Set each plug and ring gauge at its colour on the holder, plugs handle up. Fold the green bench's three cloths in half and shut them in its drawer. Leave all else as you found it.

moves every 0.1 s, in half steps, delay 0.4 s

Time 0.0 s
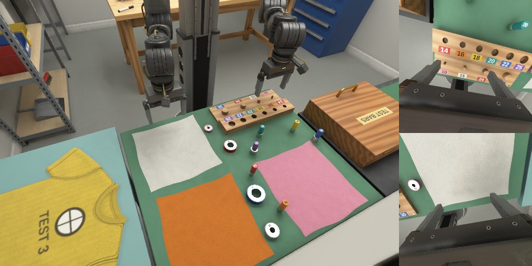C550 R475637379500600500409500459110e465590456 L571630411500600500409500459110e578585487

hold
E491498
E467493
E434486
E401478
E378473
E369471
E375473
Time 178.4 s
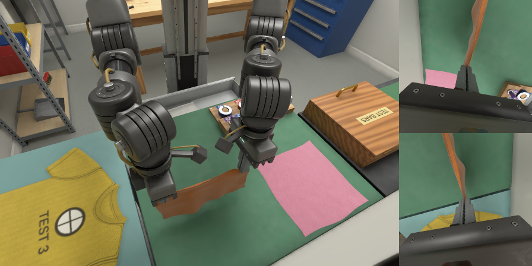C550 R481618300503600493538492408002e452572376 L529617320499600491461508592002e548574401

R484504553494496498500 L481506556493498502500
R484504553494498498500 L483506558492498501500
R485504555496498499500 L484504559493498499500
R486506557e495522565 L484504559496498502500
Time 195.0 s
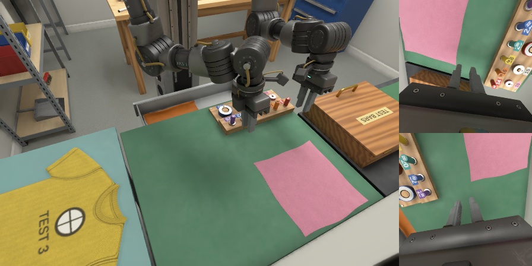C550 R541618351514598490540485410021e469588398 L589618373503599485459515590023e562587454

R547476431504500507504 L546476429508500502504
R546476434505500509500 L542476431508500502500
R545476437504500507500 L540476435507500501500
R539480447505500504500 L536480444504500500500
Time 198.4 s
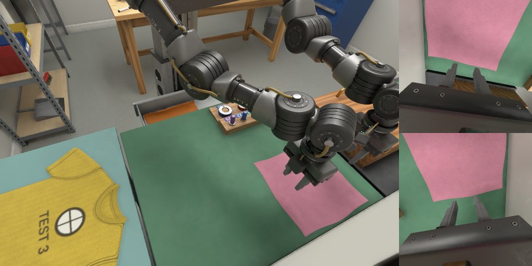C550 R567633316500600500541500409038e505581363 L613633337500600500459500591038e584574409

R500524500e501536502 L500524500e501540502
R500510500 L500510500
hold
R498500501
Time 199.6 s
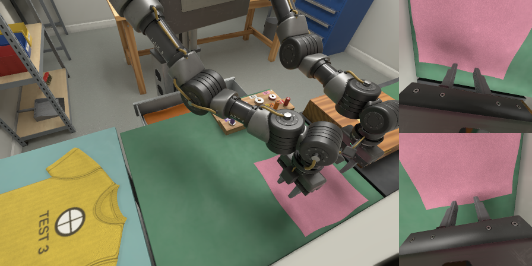C550 R567646316500600500541500409038e505595364 L613646337500600500459500591038e584588409

R498520501 L501520502
R498516501 L500516500
R497512499 L500512500
R500510500 L498508501
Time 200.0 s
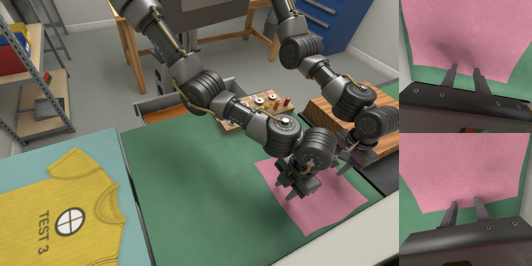C550 R566650317500600500541500409038e504595364 L613650337500600500459500591038e584588409

L500504500
R500504500
hold
hold
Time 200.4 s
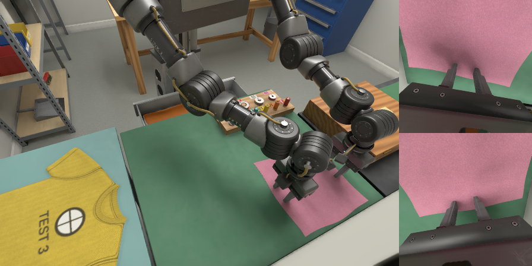C550 R566653317500600500541500409038e504595364 L613653338500600500459500591038e585588409

L500504500
R500506500500500500495 L500506500500500500495
hold
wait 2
R501506497500500500495 L499506498500500500495
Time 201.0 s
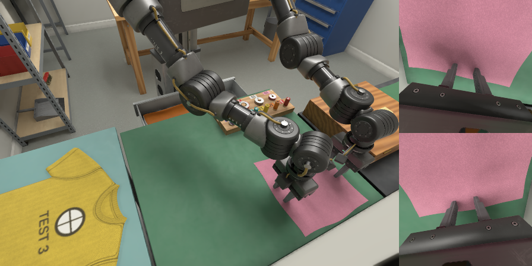C550 R566653317500600500541500409038e504595363 L613653338500600500459500591038e585588409

hold
hold
R501506497500500500495 L502506499500500500495
hold
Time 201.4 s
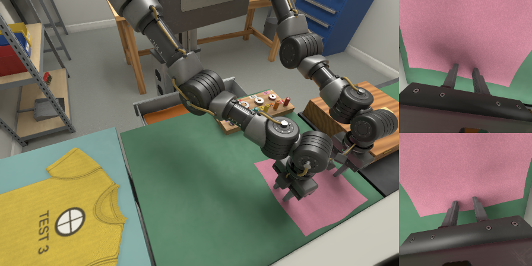C550 R566653317500600500541500409029e504595363 L613653338501600500459500591029e585588409

hold
R500506500500500500495 L502506499499500503495
hold
L500506500500500500500
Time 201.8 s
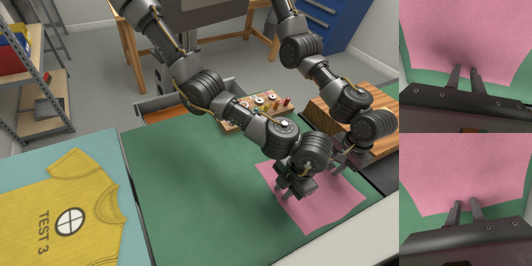C550 R566653317499600500541500409024e504595363 L613653338501600500459500591024e585588409

hold
R499506498500500500495 L500506500500500500494
hold
hold
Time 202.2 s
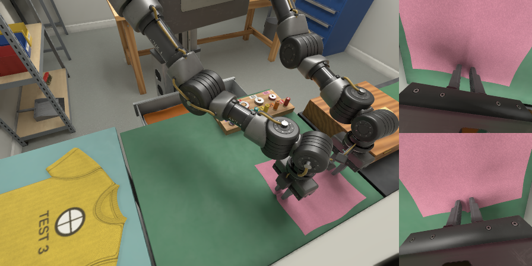C550 R566653317499600500541500409020e504595363 L613653338500600500459500591019e585588409

hold
R501506497500500500494 L502506499500500500495
hold
R499506498500500500497 L500506500500500500497
hold
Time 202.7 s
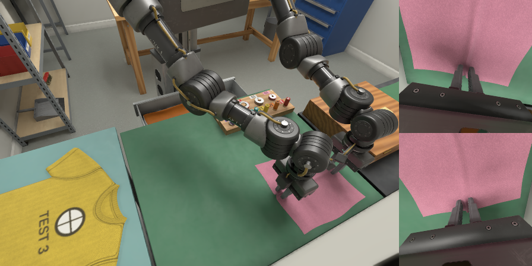C550 R566653317500600500541500409015e504595363 L613653338500600500459500591014e585588409

R499506498500500500497 L502506499500500500497
hold
hold
R499506498500502500504 L502506499500500500504
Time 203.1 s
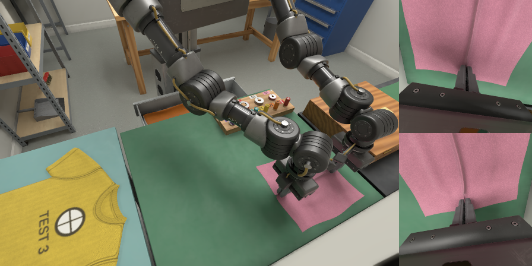C550 R566653317500600500541500409003e504595363 L613653338500600499459501591002e584588410

hold
hold
hold
hold
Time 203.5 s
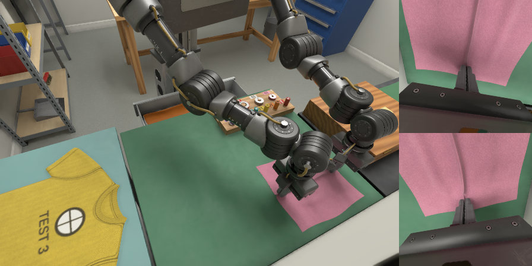C550 R566653317500600500541500409002e504595363 L613653338500600499459501591001e585588409

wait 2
R499504498 L500502500
R499494498e500488500 L500494500e499486498
R499480498e500474500 L502480499e500470496
R500462500e502460499 L502462499e500456496
R498450501e502456499 L499450503e500456500
R498440501e500452500 L499440503e501456502
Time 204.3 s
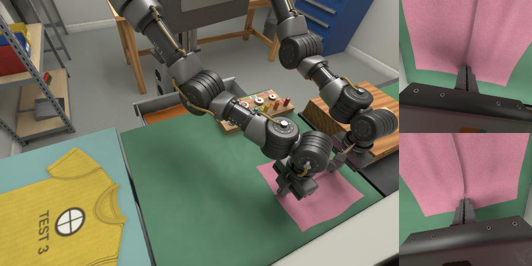C550 R566653317500600500541500409002e504595363 L613653338500600499459501591002e584589410

R498444501e500452500 L501444502e500454500
R500452500e502454499 L501450502e501452497
R500454500e502454499 L500454500e501452497
R500454500e502454499 L500456500e502452499
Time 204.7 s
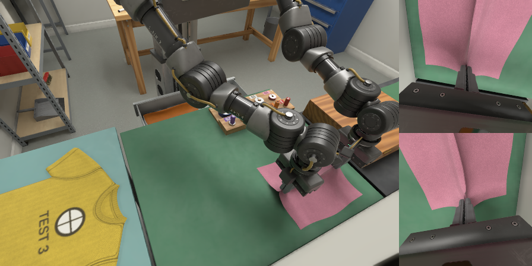C550 R566645316500600500541500409002e504588364 L613645338500600499459501591002e584581409

R498454501e501454497 L500454500e502452499
R498454501e501454497 L501454502e502452499
R500452500e502452499 L501452502e500452500
R500456500e502454499 L500456500e499454498
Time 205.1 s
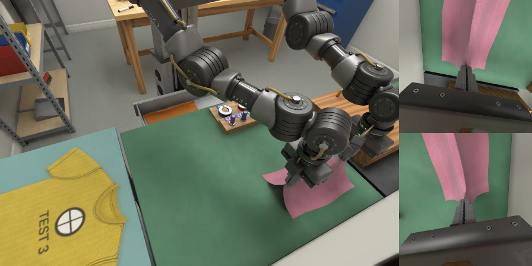C550 R566632317500600500541500409002e504576364 L613633337500600499459501591002e584569410

R500456500e502454499 L500456500e501454497
R497462499e500456500 L498462501e501454497
R498472501e502458499 L501470502e501456497
R498488501 L501486502e501476497
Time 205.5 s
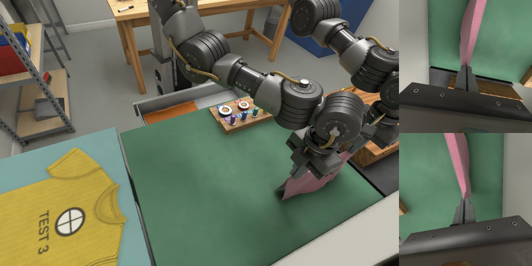C550 R566623317500600500541500409002e504566364 L613623338500600499459501591002e584559410

L500496500e502494499
Le502504499
hold
R500498500
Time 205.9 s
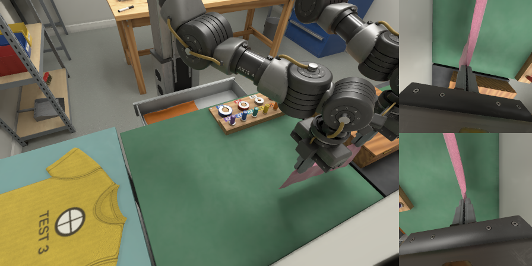C550 R566617317500600500541500409002e504559364 L613617338500600499459501591002e584552409

hold
hold
hold
hold
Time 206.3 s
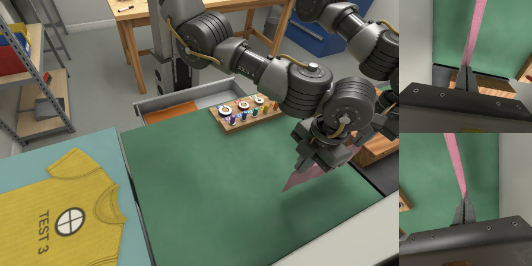C550 R566617316500600500541500409002e504558364 L613617337500600499459501591002e584551409

hold
hold
hold
hold
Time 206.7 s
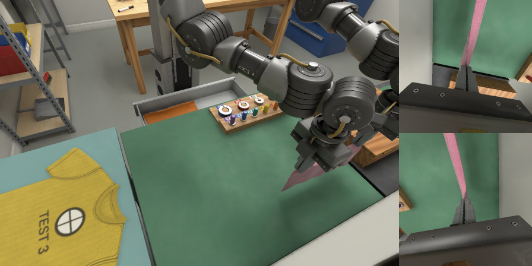C550 R566617317500600500541500409002e504558364 L613617338500600499459501591002e584551410

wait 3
R498498501e504502507
R497496506e499510514 L497496506
R494496515498500496500 L494494515499500498500
R488494520497500495500 L489494522496500497500
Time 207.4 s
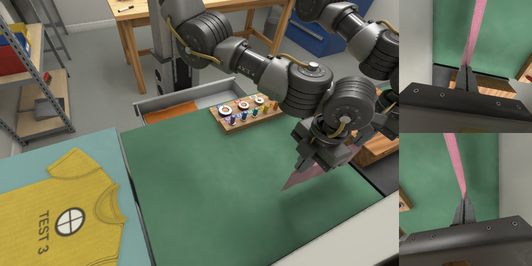C550 R566617317500600500541500409002e504558364 L613617338500600499459501591002e584551410

R486492524496500493500 L487492526
R484490529495500491500 L484490529496500497500
R481490533497500490500 L483490532495500498500
R480488538497500490500 L480490538494500497500
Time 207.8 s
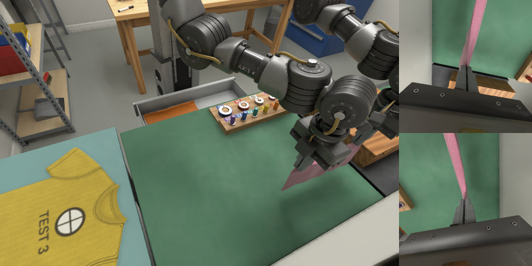C550 R566616318501600499541499409002e503561366 L613616339501600499459501591002e583554412

R479486541496500489500 L478486544494498497500
R477486546494502485500 L474484548492498498500
R475484550494502485500 L472484549492500498500
R473484551494500485500e450538543 L471486552491500496500
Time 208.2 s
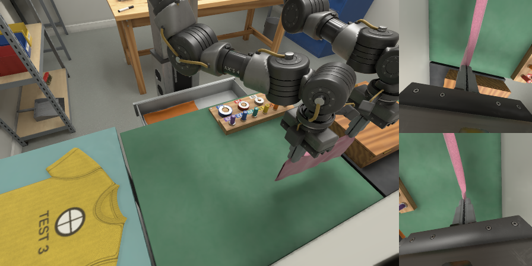C550 R562614324508600496540494409002e497569373 L609614344502600495459505591002e580564420

R473486551494500485500e448532538 L473486551493500495500
R474488553494500485500e447530540 L473488551494500497500
R473488551493502488500e450526541 L472490549492500498500
R473490551495502491500e451524536 L471492552490500499500
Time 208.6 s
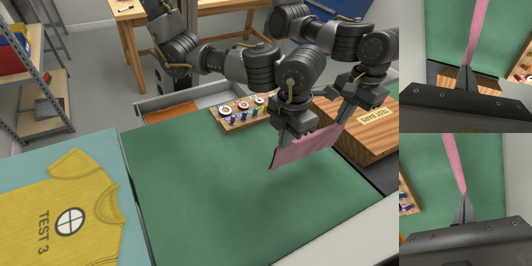C550 R557611335519598492538485409002e485580385 L603611356505599488459513590002e574577434

R471492552496502493500e449520528 L470492553492500498500
R471494552496502493500e446518522 L470494553492500498500
R471496552496502493500e444514519 L470496550493500499500
R471496552496500493500e442512515 L471496552491500500500
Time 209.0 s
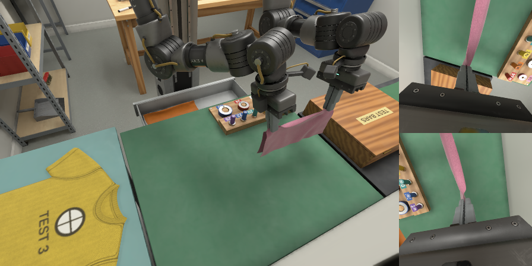C550 R552608344528595488536478409002e477585391 L598608365508598483459519589002e570582443

R471496552496500493500 L471496552491500500500
R470496553496502493500 L471496552490500499500e486514567
R470496553496502493500 L469496551492498498500e489512568
R471496552496502493500 L470498553493500499500e484508568
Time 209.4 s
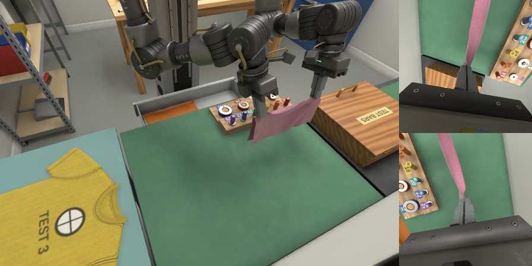C550 R545607356533593484533472410002e462589396 L591607377509597476460526588001e564588459

R471498552496502493500 L469498551491500500500e480506568
R469498551497500495500 L470498550493500499500e484504568
R470498553498500496500 L469498551495500498500
R470500553 L468500554
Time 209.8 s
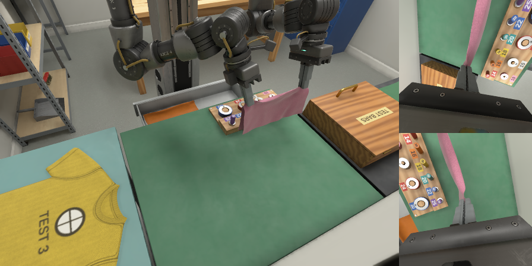C550 R539606366537591481531468410002e451590395 L585606387511595470459532586001e561590470

R469504551 L468504554
R468506554 L469506551
R470508553 L469508551
R469514551503498501500 L467514552504500503500
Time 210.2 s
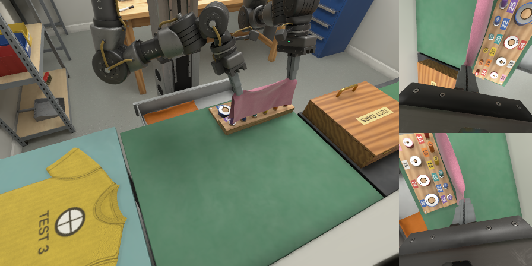C550 R532605377541589478528465411002e439588387 L579605398511593465460536584001e558591484

R469518551505498504500 L467518552508500502500
R470522553506498506500 L469522551511500503500
R471524552507498508500 L471526552513500502500
R470526550508498507500 L470526550513500502500
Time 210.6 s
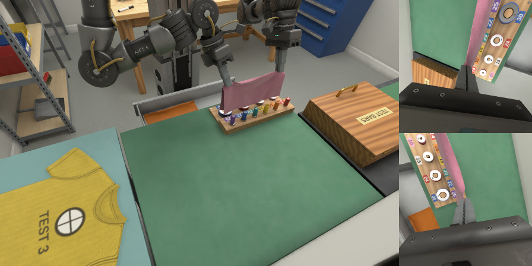C550 R525606388541588478528464411002e433585379 L572606409511593465460537584001e558589498

R469526551507498505500 L470526550513500502500
R470526550506498506500 L469526551511502503500
R470526550507496508500 L469526551513502502500
R470526550508496507500 L470526550513500502500
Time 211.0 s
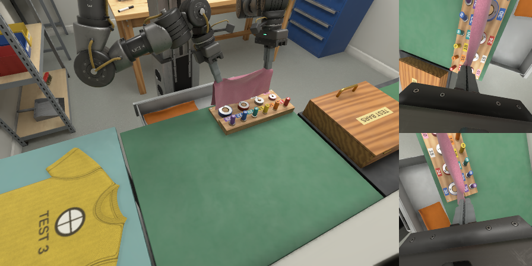C550 R518611400538591482531470410002e430585381 L564612421510596472459529586001e557586510

R470528550506498506500 L470528550513500502500
R474534544505498509500 L473534547511500503500
R478542535504498511500 L479542537509500504500
R486552524500498513500e510502501 L488550520506500503500
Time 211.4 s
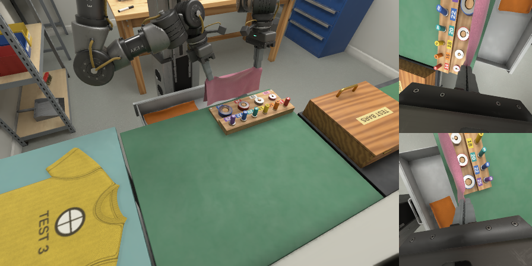C550 R512616409534593486534474409002e428585382 L558616431508597479459522589001e558584516

R495558507497500515500e520504496 L495556507505500502500
R500556496497500515500e514506508 L503554496
R502550492497500515500 L503550494
R503542489496500514500 L504544491
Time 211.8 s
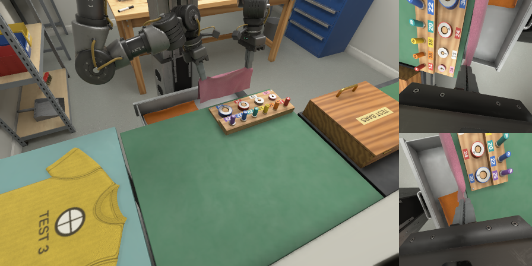C550 R506623419529595490536480409002e428586384 L553624440506599487459515590001e559581523

R503536489496500514500 L503538489
R505528488495500512500 L504532486
R505524488497500511500 L505528488
R503520489498500508500 L504522491501500502500
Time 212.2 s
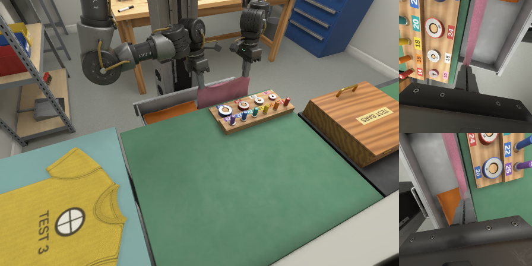C550 R506636419517598488539482410002e432587386 L553636440506599489459512590001e566582521

R501514493498500505500 L503516494
R500506496
hold
hold
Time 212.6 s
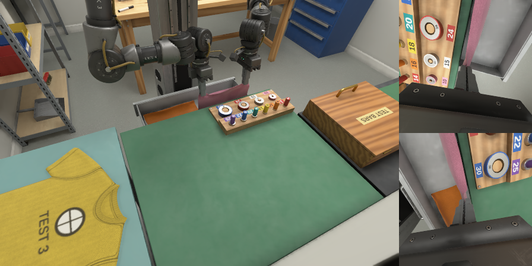C550 R507642416508599485540483410002e434588390 L554643438506599489459512590001e569583517

R500500500
hold
L499498498
hold
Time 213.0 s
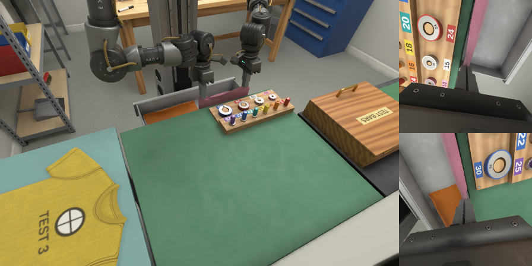C550 R507644416507599484541483410002e435588390 L554644437505599490459512590001e568583517

hold
hold
hold
hold
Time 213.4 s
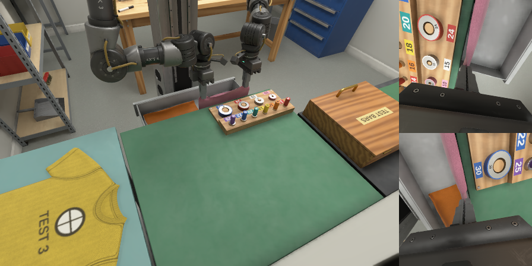C550 R507644416507599484541483410002e435588390 L554644437505599490459512590001e568583517

R498506501 L498506501
R499514503 L499514503
R497520504 L499518503499500498500
R497522506 L497522506
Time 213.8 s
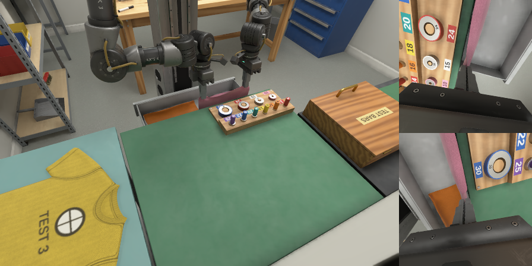C550 R507644416507599484541483410002e435588390 L554644437505599490459512590001e568583517

R495520512 L494522510498502501500
R494518515 L491520516498502501500
R491516521 L490518519
R491516521 L491518521
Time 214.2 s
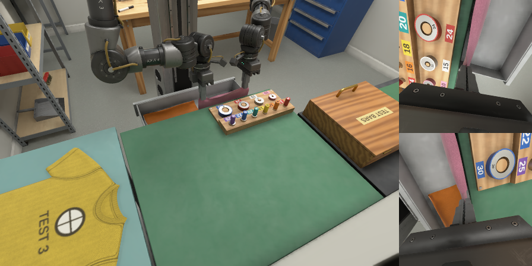C550 R507647416507598484541483410002e436588388 L554647437506599489459512590001e578582514

R492518518 L489518522498500501500
R492516518 L491518521
R493516520 L493518520
R491516521 L491518521500498500500
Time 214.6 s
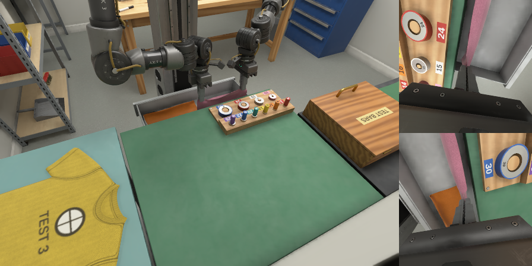C550 R506650419507598484541483410002e438588386 L552651440506599488460513591001e588580511

R490516519 L491518521497498499500
R490516519 L493518520497500499500e531490460
R492518518 L493518520e520494471
R492518518 L493518520
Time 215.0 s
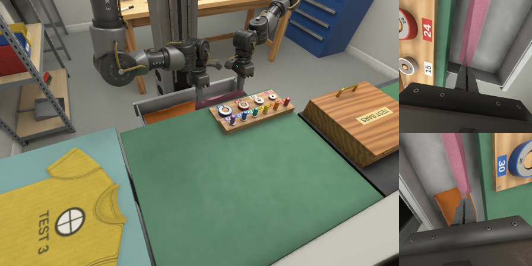C550 R504654424507599484541483410002e442588384 L550655445506599487459514590001e599577504

R492516518 L490518519
R492516518 L492518518
R492518518 L492520518
R492518515501500502500 L493520517
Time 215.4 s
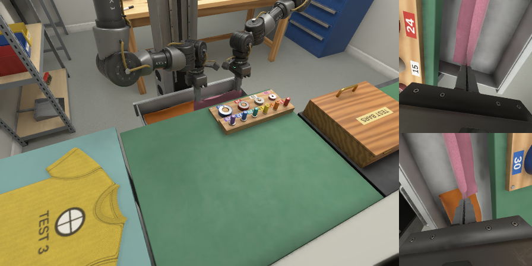C550 R502657427507598484541483410002e445587383 L549658448507599486459516590001e604576498

R492516515 L493520517
R492516518 L493520517
R492518518 L492520518
R492518515 L491520516
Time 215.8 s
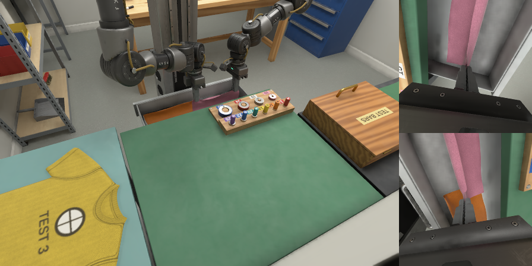C550 R500662431507598484541483410002e448588383 L547663453507599486459516590001e603577496

R492516515503498501500 L493520517
R493516517 L493520517
R491516516 L492520515
R492514515 L494518515
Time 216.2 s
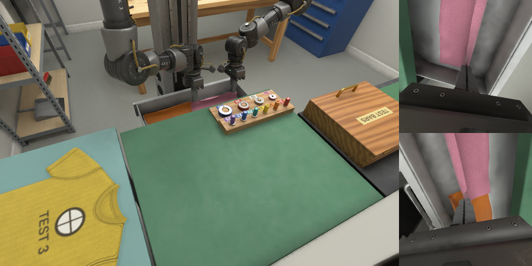C550 R499665434507599485541483410002e450588384 L545667456506599486459516590001e602577496

R495512512 L495514512
R496510509 L496510509
hold
hold
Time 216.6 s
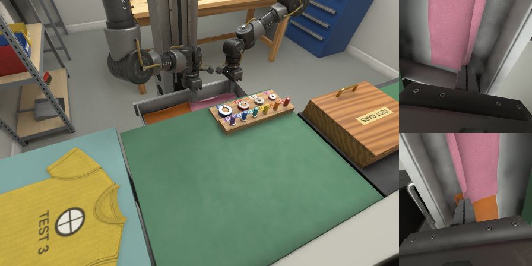C550 R497668438506599486541484410002e452588386 L544671459506599486459515590001e600578496

hold
hold
hold
R497500504 L500500504
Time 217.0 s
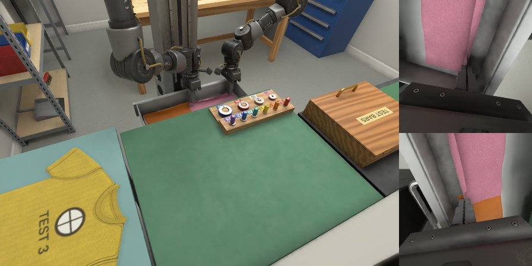C550 R496670440506599486541484410002e454588387 L543674461506599486459516590001e599579496

R494500506 L499500507
R492498507 L499500510
R492498507 L500500509
R495500503
L502500504
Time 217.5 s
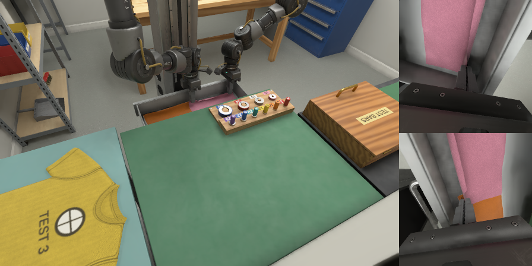C550 R496670440506599486541484410002e454588387 L543674461506599486459516590001e599579496

hold
hold
R498500496500502500515 L504500498499500498515
R499500494 L504500495
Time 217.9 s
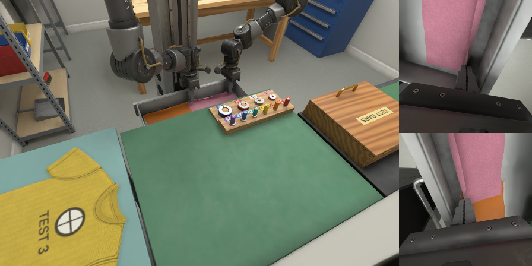C550 R495670441507599486542484410002e454588387 L543674463506599486459516590001e599579497

hold
hold
R502500499
hold
hold
